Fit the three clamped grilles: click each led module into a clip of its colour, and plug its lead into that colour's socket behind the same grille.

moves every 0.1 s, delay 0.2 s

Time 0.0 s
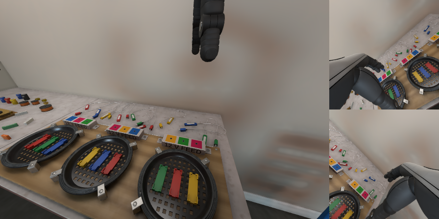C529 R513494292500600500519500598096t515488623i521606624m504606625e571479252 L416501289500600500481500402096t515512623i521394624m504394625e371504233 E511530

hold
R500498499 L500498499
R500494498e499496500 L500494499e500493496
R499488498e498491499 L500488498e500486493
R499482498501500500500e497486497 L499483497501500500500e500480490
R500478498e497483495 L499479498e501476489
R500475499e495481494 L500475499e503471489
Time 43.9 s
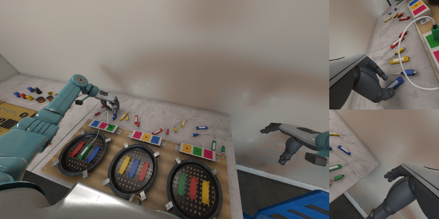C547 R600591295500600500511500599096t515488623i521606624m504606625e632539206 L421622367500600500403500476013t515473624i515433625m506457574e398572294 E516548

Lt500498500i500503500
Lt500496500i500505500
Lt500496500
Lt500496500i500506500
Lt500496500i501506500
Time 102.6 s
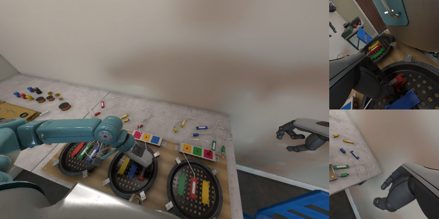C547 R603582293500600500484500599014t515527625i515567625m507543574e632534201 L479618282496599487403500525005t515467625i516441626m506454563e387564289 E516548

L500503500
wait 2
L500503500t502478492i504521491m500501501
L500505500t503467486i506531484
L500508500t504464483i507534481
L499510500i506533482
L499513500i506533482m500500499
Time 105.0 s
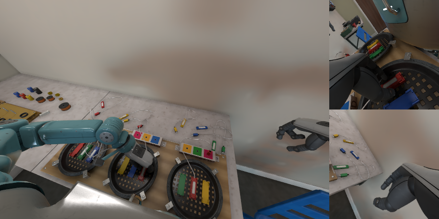C547 R603582293500600500484500599014t515527625i515567625m507543574e632534201 L479618282496599487403499524013t515473625i515432626m507457570e387564289 E516548

L502485531506485498500m500500502
L502487536507482499500m500500502
L501489535508482499500
L500491533508482500500
L500493531508483501500
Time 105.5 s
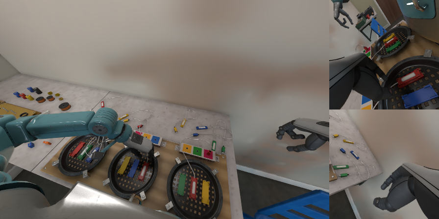C547 R603582293500600500484500599014t515527625i515567625m507543574e632534201 L479609298500600498400500497012t515472625i515435626m507457574e384559288 E516548

L501495529508483502500
L501496527508482502500
L502497524507482502500
L503499522507483503500
L504500519507483503500e516513509
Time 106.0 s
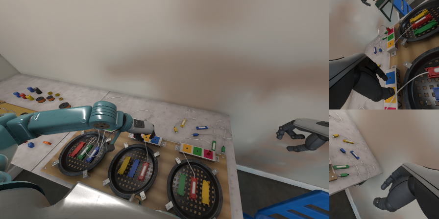C547 R603582293500600500484500599014t515527625i515567625m507543574e632534202 L479606314495599511407500465012t515472625i515435626m507457574e387562290 E516548

L503500516507482504500
L502500512507482504500
L502500509507483505500
L499500505506483505500
L496500503506483505500
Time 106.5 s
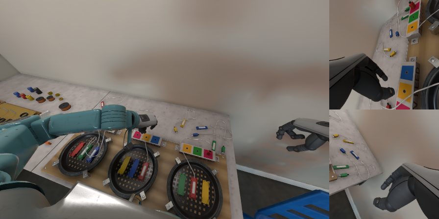C547 R603582293500600500484500599014t515527625i515567625m507543574e632534202 L480606322485597520421500438012t515472625i515435626m507457574e397571295 E516548

L493501501506483506500
L490501499505483507500
L486501497504482507500
L484501496504483507500
L488501499503487505500e510500506
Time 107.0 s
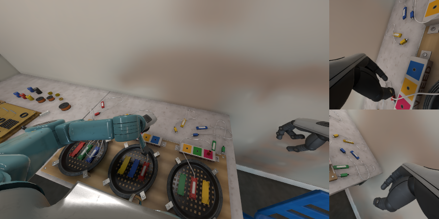C547 R603582293500600500484500599014t515527625i515567625m507543574e632534202 L475606323466592521448500415012t515472625i515435626m507457574e408578297 E516548

L497501501501492503500e508483519
L499501504501493503500e508459534
L496501505501493504500e509451535
L494502507501491504500e512457528
L496503511500488505500e521460526
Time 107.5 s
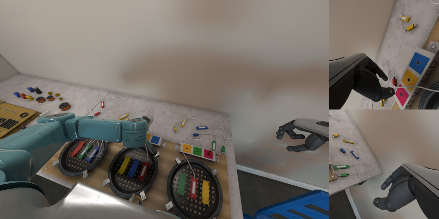C547 R603582293500600500484500599014t515527625i515567625m507543574e632534202 L471607324456588518464501407012t515472625i515435626m507457574e412565308 E516548

L497504516501484506500e529461524
L498505519501482507500e531469518
L498507519501482508500e530479512
L498509518500483507500e528488508
L498511517500483507500e526495505
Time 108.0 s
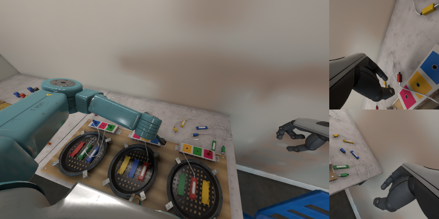C547 R603582293500600500484500599014t515527625i515567625m507543574e632534202 L469609331442581505492500400012t515472625i515435626m507457574e426548319 E516548

L499513515500483507500e526500503
L499515513499484507500e526503502
L499517511499487506500e523504501
L498517509499490504500e518503500
L499510505e510501499
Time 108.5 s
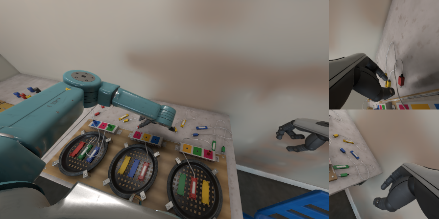C547 R603582293500600500484500599014t515527625i515567625m507543574e632534201 L467616338433573485522500403012t515472625i515435626m507457574e440547321 E516548

L500503501500499500500
hold
hold
hold
L500501501499496504500e511499500
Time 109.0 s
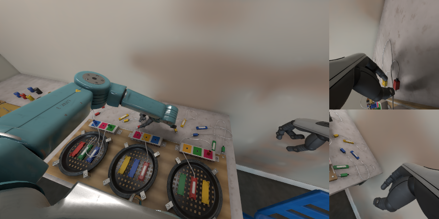C547 R603582293500600500484500599014t515527625i515567625m507543574e632534202 L467619339433572481527500404012t515472625i515435626m507457574e443548320 E516548

L500502502498492508500e522498500
L501501502497491509500e526498499
L500501502496492509500e524499497
L500500501498495505500
hold
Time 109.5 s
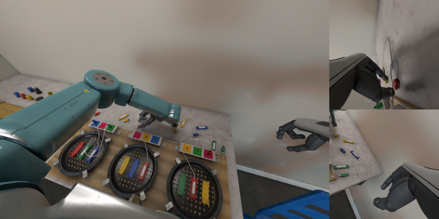C547 R603582293500600500484500599014t515527625i515567625m507543574e632534202 L467619340427561469539500408012t515472625i515435626m507457574e453547320 E516548

L500501500500500500500
hold
hold
L501505500500499500500
L500510500
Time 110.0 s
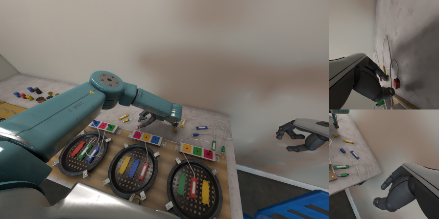C547 R603582293500600500484500599014t515527625i515567625m507543574e632534202 L467619340427561468540500408012t515472625i515435626m507457574e454547320 E516548

L500513500500499500500
L500512500
L500508500
L500504500t499496500i500503500
Lt500494500i500505500
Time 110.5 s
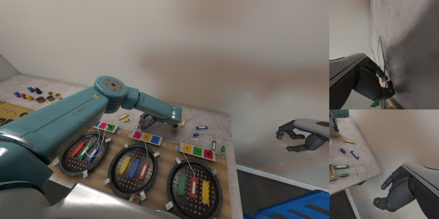C547 R603582293500600500484500599014t515527625i515567625m507543574e632534202 L467625340428561467541500409012t515472625i515435626m507457574e455551318 E516548

L500500500t501493500i501506500
Lt501493500i501507500
Lt501493500i501507500
Lt501499499i501507499
Lt501496499i501505499
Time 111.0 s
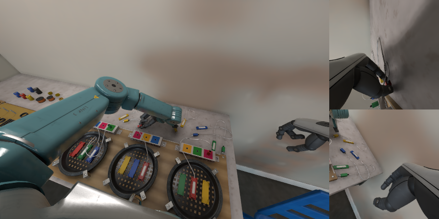C547 R603582293500600500484500599014t515527625i515567625m507543574e632534202 L467625340428561467541500409002t515465625i515440626m507457574e455551318 E516548

Lt501490497i502510497m500500499
Lt501485496i502514495m500500497
Lt502483495i503517494
Lm500500497
L500499500m500500497
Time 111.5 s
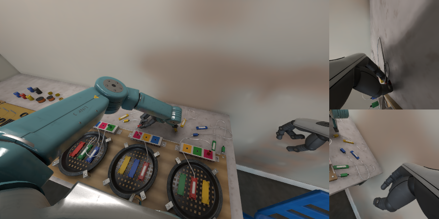C547 R603582293500600500484500599014t515527625i515567625m507543574e632534202 L467625340428561467541500409000t515464625i516442626m507456571e455551318 E516548

L500492498500501498500t502484494i503517494m500500497
L499483496502502495500t501486495i502515495m500500497e487481507
L499481496504504490500t501490497i501511497m500500497e481470508
L498484496505505485500i501510497m500500497e475469507
L497485496506505484500t501489497i502512496m500500497
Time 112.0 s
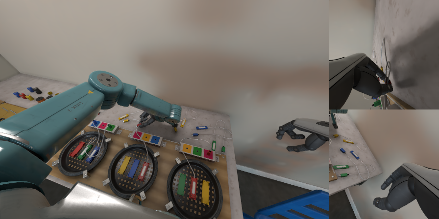C547 R603582293500600500484500599014t515527625i515567625m507543574e632534201 L467619339432567472538500407000t515464625i516441626m507456567e450544321 E516548

L497486496506505484500t501487496i502514495m500500497
L498486496505506483500t501486496i502515495m500499498
L498486495505506483500t502484495i503516495m500499498
L497486495505506483500t502483494i503517494
L497487495504506483500t502483494
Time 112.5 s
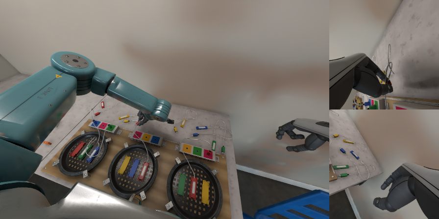C547 R603582293500600500484500599014t515527625i515567625m507543574e632534202 L467612337457589488526500403000t515464625i516442627m507455563e432533322 E516548

L497488495503506483500
L496488495503505483500t502483494
L496488495503505483500
L497488494503506483500
L497489493503506482500t502485495i503515494
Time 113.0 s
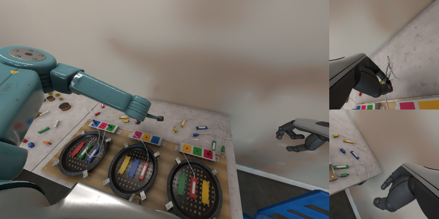C547 R603582293500600500484500599014t515527625i515567625m507543574e632534202 L466605334487599498515500401000t515464625i516442627m507455563e411529316 E516548

L496491493502506482500t501489497i501511496
L496492494501506483500t501491498i501510497
L497494496501506482500m500500501
L497497497501506482500t501490497
L496499497501506482500t501489497i502511497
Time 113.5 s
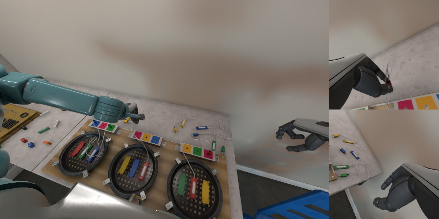C547 R603582293500600500484500599014t515527625i515567625m507543574e632534202 L466601331520598500504500400001t514464625i516442627m507455563e389532301 E516548

L495502494500506482500m500500501
L495505490499506482500t501490497
L496507484499506482500
L497509480499505483500
L498512482499504487500
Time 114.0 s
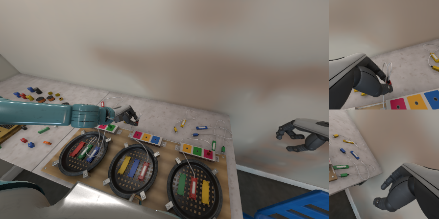C547 R603582293500600500484500599014t515527625i515567625m507543574e632534202 L465602327548588497494500400001t514464625i516441627m507455564e375536282 E516548

L499515487499503492500
L500511493
hold
L500500500500500499500
hold
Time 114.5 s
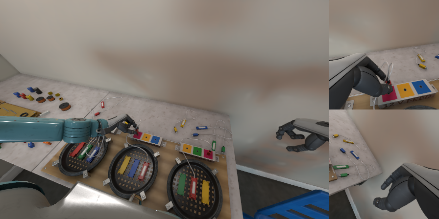C547 R603582293500600500484500599014t515527625i515567625m507543574e632534202 L465607321559580493489500401001t514464625i516442627m507455564e372538276 E516548

hold
hold
L499502500501500500500t501489497i501512496
L498504499
L499505499i502512496
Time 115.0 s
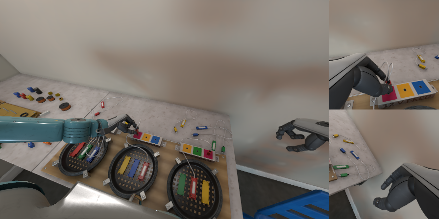C547 R603582293500600500484500599014t515527625i515567625m507543574e632534202 L464608321560580494489501401001t514464625i516442627m507455564e372538276 E516548

L500505500t502488496m500500499
L500506500
L500506500
L500506500
L500506500
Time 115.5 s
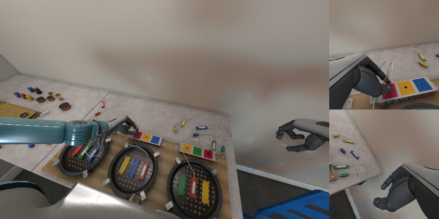C547 R603582293500600500484500599014t515527625i515567625m507543574e632534202 L464610321560580494489501401001t515464625i516442627m507455563e372538277 E516548

L500505500t501486496i502514495
Lt501485496i502515495
Lt501483495i502517494
L499503500t501481494i503518494
Lt501480493i503520493
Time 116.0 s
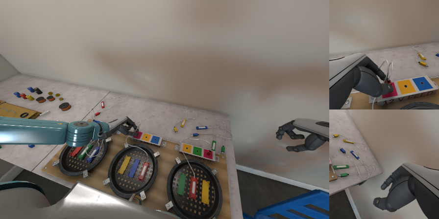C547 R603582294500600500484500599014t515527625i515567625m507543574e632534202 L464611321560580494489501401000t515464625i516442626m507455563e373539278 E516548

L499504500500500500500t502477491i504524490
L499504500502500500500t502475490i505526489
L499506500504499500500t502474490
L499508499505499500500
L499510498504500500500
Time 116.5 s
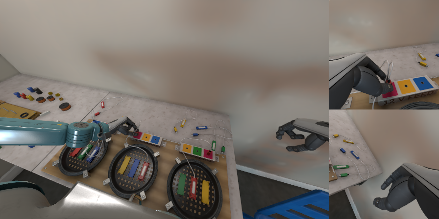C547 R603582294500600500484500599014t515527625i515567625m507543574e632534202 L464612321560580497489505401000t516463625i516442627m507455563e373539278 E516548

L499511499502500500500
L500511499
L500511499
hold
hold
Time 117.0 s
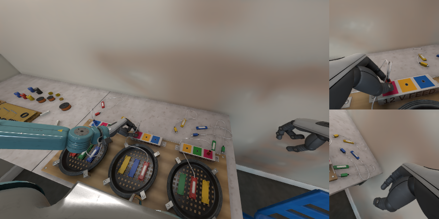C547 R603582294500600500484500599014t515527625i515567625m507543574e632534202 L464613321561579501489510401000t518463625i516442627m507455563e373540279 E516548

L500506501493500502500t500475490
L500501501489500502500t499483493i503518492m500500502
L500500500492500502500t498498497i501503497m500502504
Lt499509499i500492499m499501509
Lt499510499i499491499
